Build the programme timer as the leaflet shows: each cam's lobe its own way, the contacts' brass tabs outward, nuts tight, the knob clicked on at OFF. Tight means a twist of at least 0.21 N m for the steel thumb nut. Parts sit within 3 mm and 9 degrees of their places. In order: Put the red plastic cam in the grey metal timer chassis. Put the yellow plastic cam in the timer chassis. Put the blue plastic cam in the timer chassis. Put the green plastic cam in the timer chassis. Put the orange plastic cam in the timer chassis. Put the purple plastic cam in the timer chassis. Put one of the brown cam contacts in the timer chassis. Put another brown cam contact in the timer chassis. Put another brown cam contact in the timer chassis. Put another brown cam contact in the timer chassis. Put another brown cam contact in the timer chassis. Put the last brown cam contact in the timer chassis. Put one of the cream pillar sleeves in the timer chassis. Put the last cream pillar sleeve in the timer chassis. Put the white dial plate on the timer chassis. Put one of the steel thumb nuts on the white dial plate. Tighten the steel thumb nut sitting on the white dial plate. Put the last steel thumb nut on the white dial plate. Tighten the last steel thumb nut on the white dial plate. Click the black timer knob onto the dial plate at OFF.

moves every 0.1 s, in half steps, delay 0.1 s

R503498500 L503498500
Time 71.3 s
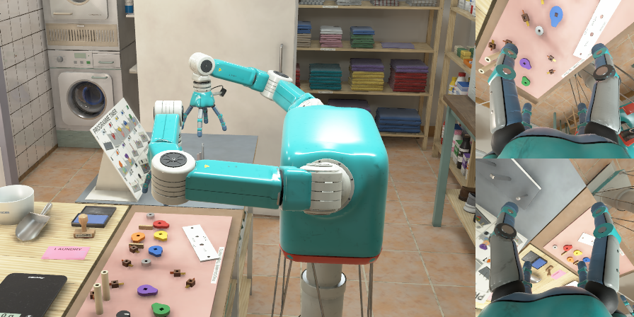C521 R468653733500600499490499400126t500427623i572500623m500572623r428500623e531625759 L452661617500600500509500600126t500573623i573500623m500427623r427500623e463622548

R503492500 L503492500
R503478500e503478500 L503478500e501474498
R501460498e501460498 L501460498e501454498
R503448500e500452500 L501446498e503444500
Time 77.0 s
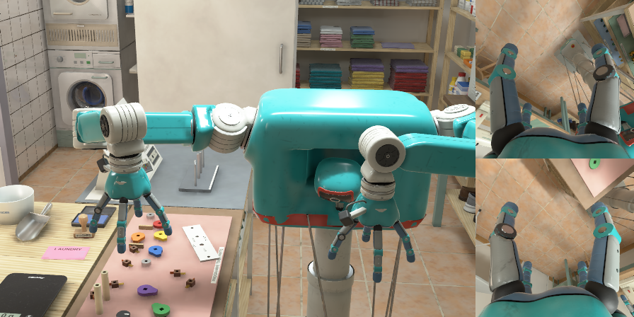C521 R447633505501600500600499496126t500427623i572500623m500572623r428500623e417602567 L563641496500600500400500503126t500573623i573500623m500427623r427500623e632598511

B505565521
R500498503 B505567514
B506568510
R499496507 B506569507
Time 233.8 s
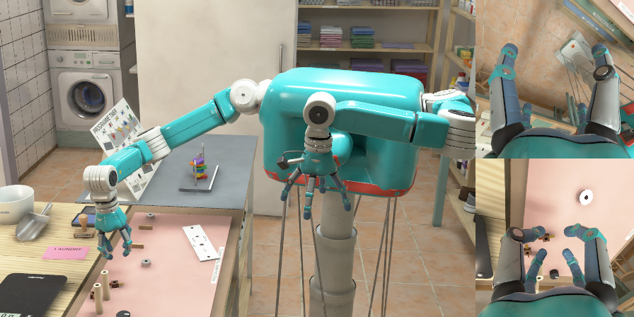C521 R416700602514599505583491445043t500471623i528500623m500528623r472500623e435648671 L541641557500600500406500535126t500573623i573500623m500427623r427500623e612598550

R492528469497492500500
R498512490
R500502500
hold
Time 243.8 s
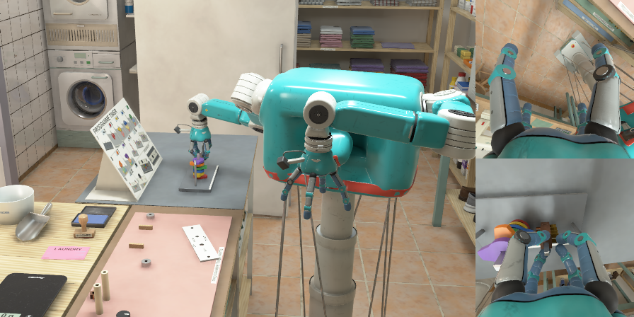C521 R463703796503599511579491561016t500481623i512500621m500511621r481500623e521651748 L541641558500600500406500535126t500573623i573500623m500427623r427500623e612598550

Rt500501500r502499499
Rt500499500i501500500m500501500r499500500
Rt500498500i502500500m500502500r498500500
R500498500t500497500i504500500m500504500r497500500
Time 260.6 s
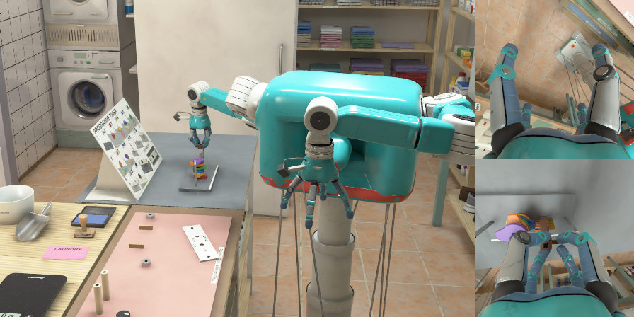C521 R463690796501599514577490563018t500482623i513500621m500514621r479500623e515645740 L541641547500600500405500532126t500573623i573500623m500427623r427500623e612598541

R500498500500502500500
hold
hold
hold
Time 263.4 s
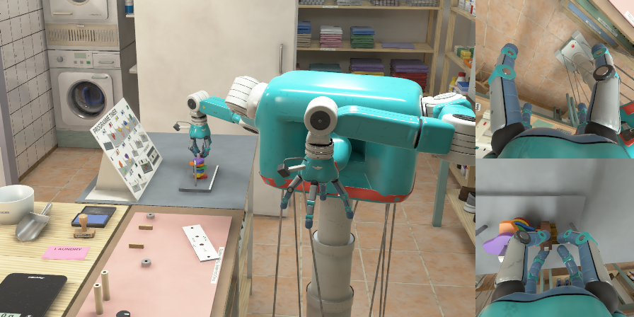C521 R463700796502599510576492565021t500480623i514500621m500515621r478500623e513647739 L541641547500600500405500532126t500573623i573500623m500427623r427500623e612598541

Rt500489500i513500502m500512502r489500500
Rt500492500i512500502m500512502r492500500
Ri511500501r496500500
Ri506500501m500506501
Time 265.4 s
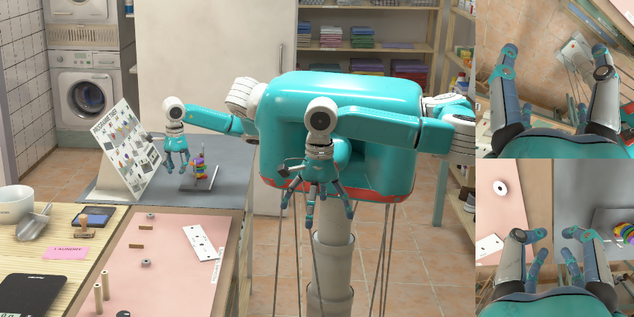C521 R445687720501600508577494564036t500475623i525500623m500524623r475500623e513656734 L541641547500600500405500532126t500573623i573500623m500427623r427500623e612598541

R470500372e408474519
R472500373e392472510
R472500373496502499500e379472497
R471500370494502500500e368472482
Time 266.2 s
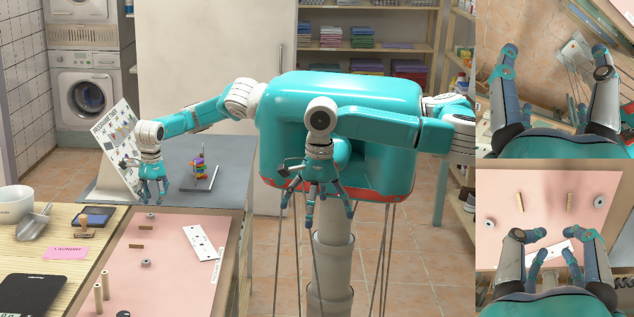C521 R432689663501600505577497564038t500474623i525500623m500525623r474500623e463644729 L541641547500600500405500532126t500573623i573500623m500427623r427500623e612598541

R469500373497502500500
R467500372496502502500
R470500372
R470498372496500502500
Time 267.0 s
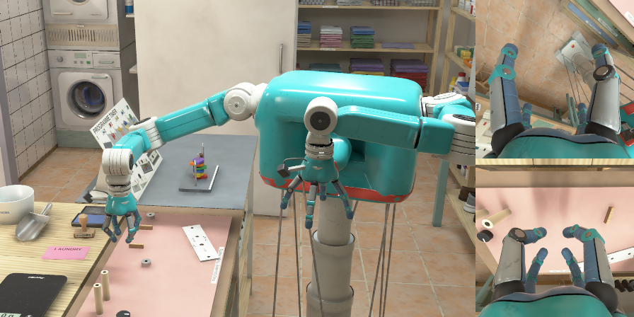C521 R419691607500600502577498563038t500474623i525500623m500526623r474500623e430643681 L541641547500600500405500532126t500573623i573500623m500427623r427500623e612598541

R472498379
R478502402
R485506432
R493504465
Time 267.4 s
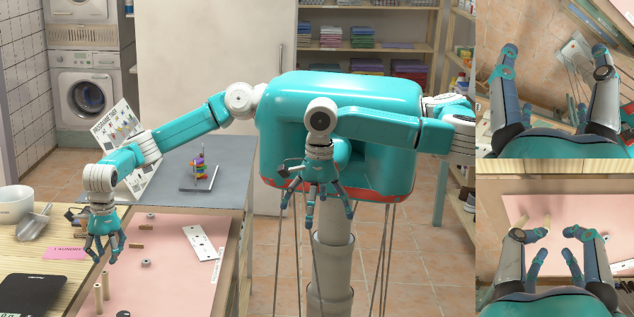C521 R413692583500600501578499563038t500474623i525500623m500526623r474500623e430645655 L541641547500600500405500532126t500573623i573500623m500427623r427500623e612598541

R498500490
R502500501497500500500
hold
hold
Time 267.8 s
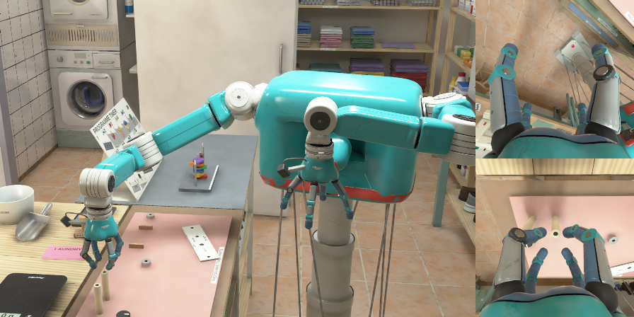C521 R412693580500600500578500563038t500474623i525500623m500526623r474500623e431645650 L541641547500600500405500532126t500573623i573500623m500427623r427500623e612598541

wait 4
R502496504
hold
hold
hold
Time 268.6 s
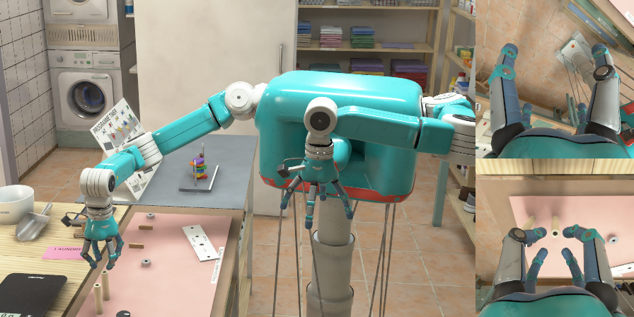C521 R413693581500600500577500563038t500474623i525500623m500526623r474500623e431645651 L541641547500600500405500532126t500573623i573500623m500427623r427500623e612598541

R502520504
R500542506
R500542506e511524502
R497528503
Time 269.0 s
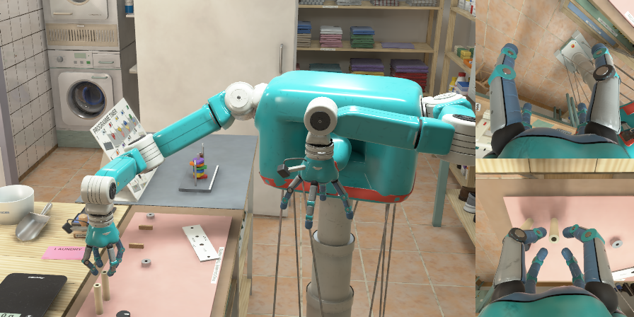C521 R413699581500600500577500563038t500474623i525500623m500526623r474500623e431647651 L541641547500600500405500532126t500573623i573500623m500427623r427500623e612598541

R500514500
Rt500504500i496500500m500496500r504500500
R502498501t500512500i489500500m500488500r512500500
Rt500504499i495500498m500494498r506500498
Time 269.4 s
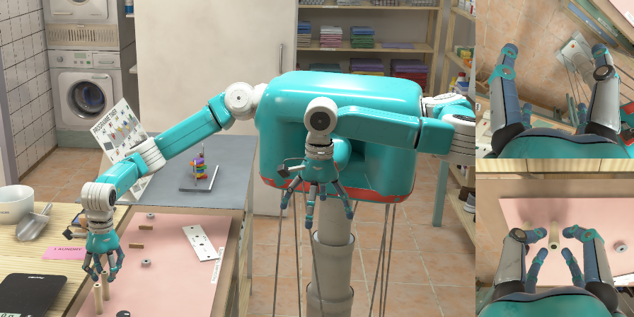C521 R412702581500600500578500563034t500476623i524500623m500524623r476500623e433650651 L541641547500600500405500532126t500573623i573500623m500427623r427500623e612598541

Rt500502500i498500500m500498500r503500500
R500496503t500504500i495500500m500496500r505500500
Rt500504500i497500501m500497501r503500501
Rt500505500i496500500m500496500r505500500
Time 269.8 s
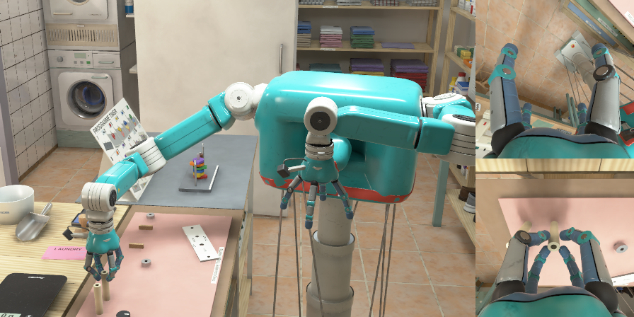C521 R413703581500600500578500563022t500483623i518500623m500518623r482500623e433650651 L541641547500600500405500532126t500573623i573500623m500427623r427500623e612598541

Rt500503499i496500498m500495498r505500498
Rt500508496i488500494m500489494r512500494
Rt500502499i497500499m500497499r504500499
Rt500506497i492500496m500492496r509500496
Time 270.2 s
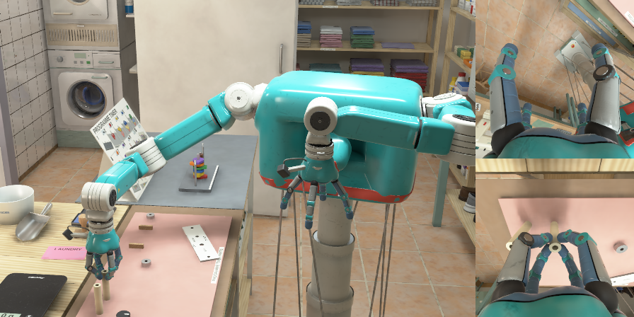C521 R413703581500600500578500563014t500486622i514500622m500514622r487500622e433650651 L541641547500600500405500532126t500573623i573500623m500427623r427500623e612598541

Rt500510495i485500493m500485493r516500492
Rt500512493i483500490m500483490r518500489
Rt500511494i484500491m500484491r517500490
Rt500510495i485500492m500486492r515500491
R502492501i486500493
R502488501m500486493r514500492
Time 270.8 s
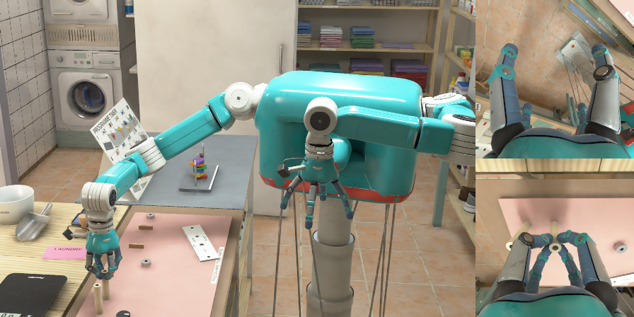C521 R412703581500600500578500563012t500487622i513500622m500513622r488500622e433650651 L541641547500600500405500532126t500573623i573500623m500427623r427500623e612598541

R500470503t500509495m500487493
R500454506i487500494r513500493
R508446525t500508496i488500494m500488494
R514450551r512500494
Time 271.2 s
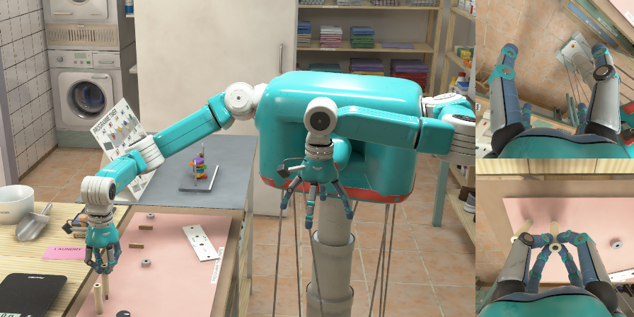C521 R412699582500600500578500563012t500487622i513500622m500513622r488500622e431648652 L541641547500600500405500532126t500573623i573500623m500427623r427500623e612598541

R520462588m500489494
R526472614t500507496i489500494r511500494e493484615
R528476624m500490495e503480626
R527478626e511474625
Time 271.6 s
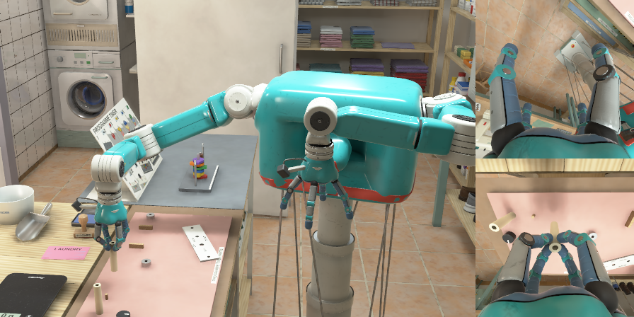C521 R416689599499600500578501563013t500487622i514500622m500513622r487500622e429644670 L541641547500600500405500532126t500573623i573500623m500427623r427500623e612598541

R527480626
R527482626t500508496i488500494m500489494r512500493
R525480624e546478618
R525480624t500509496m500488494r513500493
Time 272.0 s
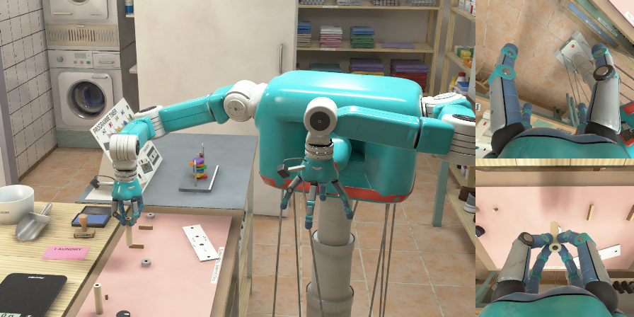C521 R422685626499600499577501563013t500487622i513500622m500513622r487500622e433637698 L541641547500600500405500532126t500573623i573500623m500427623r427500623e612598541

R525482624i487500493
R525482624
R525482624t500508496
R527482623i489499494m500489494r512499494
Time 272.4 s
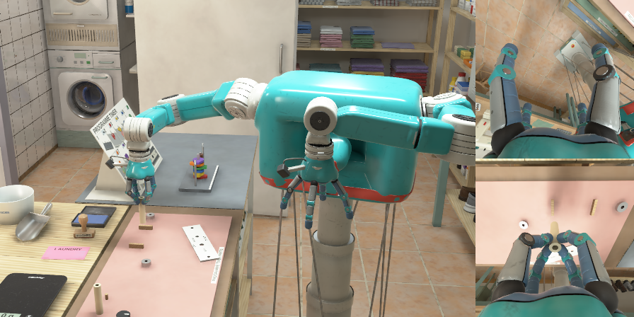C521 R427682649499600499577501563012t500487622i513500622m500513622r488500622e449635722 L541641547500600500405500532126t500573623i573500623m500427623r427500623e612598541

R528482621t500507496i489499495m500490495r511499495
R529482623i490499495r510499495e621502561
R531482621t500506497m500491496r510499495e627516545
R532482619i491499495r510499495e627524530
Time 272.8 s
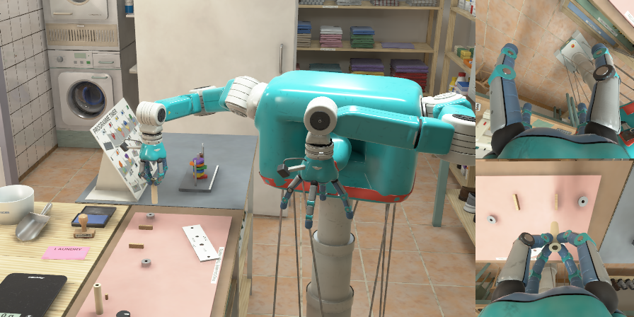C521 R433678680499600500577501563013t500487622i514500622m500513622r487500622e474633740 L541641547500600500405500532126t500573623i573500623m500427623r427500623e612598541

R535482619i490499495r510499495e622510520
R536482621e614510508
R536482621503500500500e603520496
R538482619e588524486
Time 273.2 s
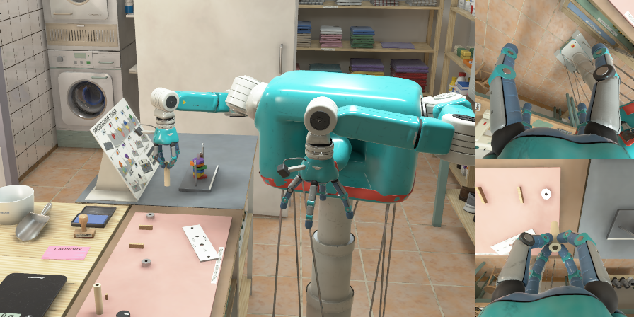C521 R441674706500600499578501563013t500487622i514500622m500513622r487500622e501636745 L541641547500600500405500532126t500573623i573500623m500427623r427500623e612598541

R538482619i491499496r510499495e575520483
R538482619e561514484
R539482620e546508487
R539480618e533502492
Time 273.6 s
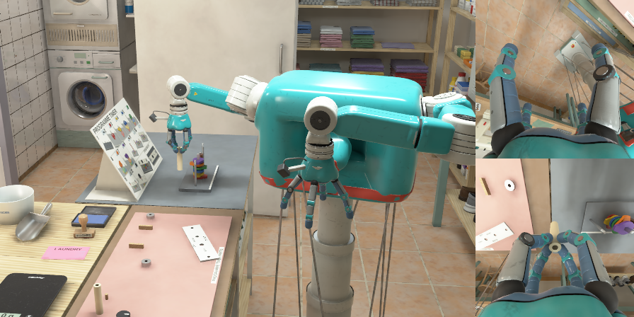C521 R449671732499600499578501563013t500487622i514500622m500513622r487500622e518641741 L541641547500600500405500532126t500573623i573500623m500427623r427500623e612598541

R535482604i491499495m500492496r509499495e521500494
R529486586i491499495r509499495e510500498
R520494562503500500500i491499496r509499496e504500498
R512500542i491499496r509499496e503500500
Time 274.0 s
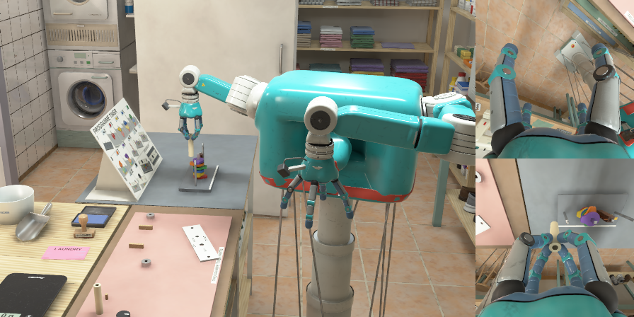C521 R457668753499600499578501563013t500487622i514500622m500513622r487500622e523641740 L541641547500600500405500532126t500573623i573500623m500427623r427500623e612598541

R506500521i490499495m500491495r510499495
R500500506
R500500500i490499495m500491496r510499495
Ri491499495r510499495
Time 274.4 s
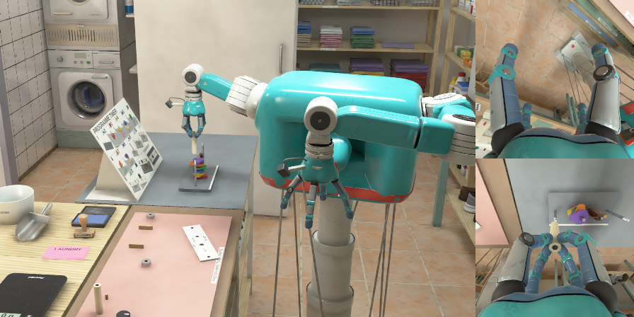C521 R459668760499600500578500563013t500487622i514500622m500513622r487500622e524641740 L541641547500600500405500532126t500573623i573500623m500427623r427500623e612598541

R500498500i490499495r510499495
Ri490499496r510499495
Ri491499496r510499495
Ri491499496r510499495
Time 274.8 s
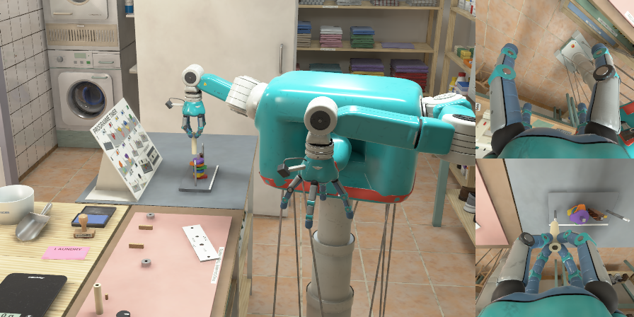C521 R459669760499600500578500563013t500487622i514500622m500513622r487500622e524641740 L541641547500600500405500532126t500573623i573500623m500427623r427500623e612598541

Ri491499495m500492496r509499495
Ri491499496r509499496
Rt500506497i492499496r508499496
Ri492498496r508498496
R500498500i492498496m500493496r508498496
Ri492498496r508498496
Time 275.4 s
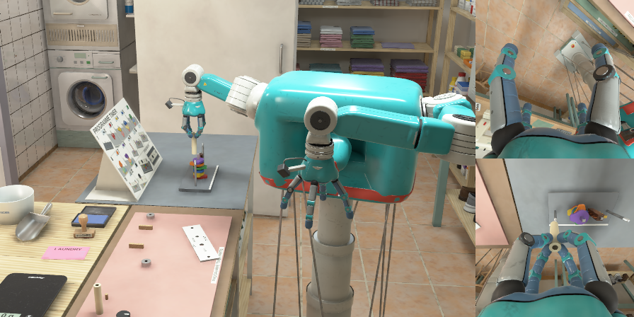C521 R459669760499600500578500563013t500487622i514500622m500513622r487500622e524641740 L541641547500600500405500532126t500573623i573500623m500427623r427500623e612598541

Ri492498496r508498496
Ri491498496m500492497r509498496
Ri490498495m500491496r510498495
Rt500507497i490498495r510498495
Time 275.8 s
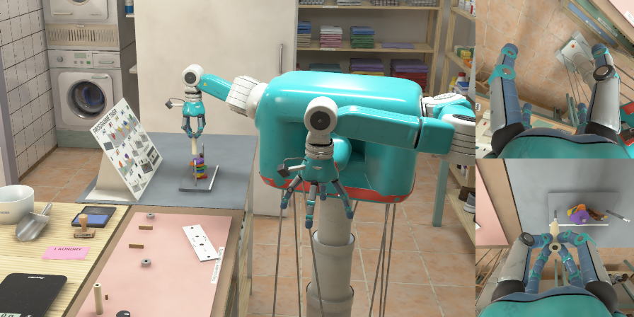C521 R459669760499600500578500563013t500487622i514500622m500513622r487500623e524641740 L541641547500600500405500532126t500573623i573500623m500427623r427500623e612598541

R500508500i490498495r510498495
R503526503t500506497i491498495m500492496r509498495
R503530505i491498496r509498496
R503522503t500505497i492498496m500493497r508498496
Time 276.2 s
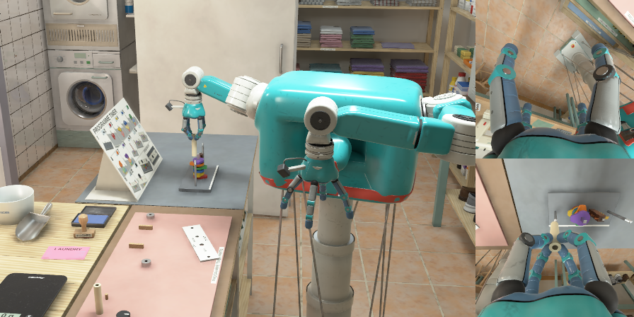C521 R459672760499600500578500563013t500487623i514500622m500513622r487500622e524643739 L541641547500600500405500532126t500573623i573500623m500427623r427500623e612598541

R500512500i492498496r508498496
R500506500i492498496m500494497r508498496
R500506500t500506497i491498496m500492497r509498496
R500510500t500507496i490498494m500490495r511498494
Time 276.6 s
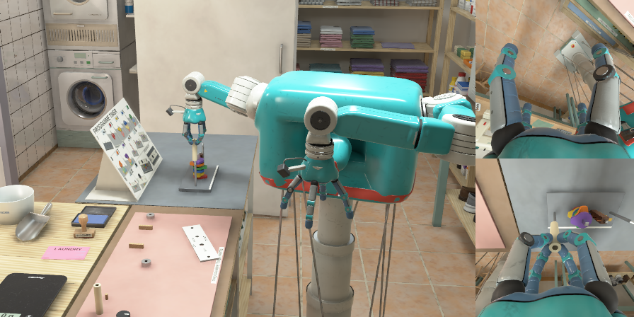C521 R459675761499600500578500563013t500487622i514500622m500513622r487500622e525644738 L541641547500600500405500532126t500573623i573500623m500427623r427500623e612598541

R500508500t500508496i488498494m500489495r512498494
R500502500i489498494r512498494
Ri488498494m500489494r512498493
Ri488498494r512498493
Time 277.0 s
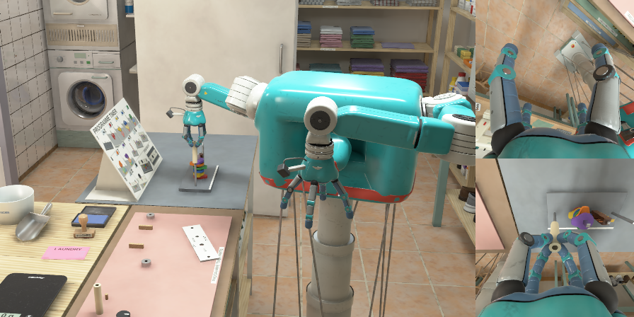C521 R459678761500600500578500563013t500487622i514500622m500513622r487500622e525645738 L541641547500600500405500532126t500573623i573500623m500427623r427500623e612598541

Ri488498494r512498494
Rt500509496i488498494r512498494
Ri487498493m500488494r513498493
R500512500t500509495i487498493r513498493
R500542500i488498494m500489495r512498494e499526486
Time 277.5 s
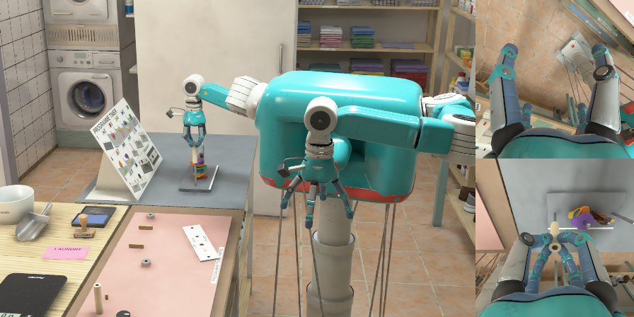C521 R459678761500600500578500563012t500487622i514500622m500513622r487500622e525645738 L541641547500600500405500532126t500573623i573500623m500427623r427500623e612598541

R500572500t500508496i489498495m500490495r511498494e501538477
R498590499t500507496i489498495r511498494e501540474
R500584500i489498494r511498494e501534477
R498558499i489498494r511498494e499524483
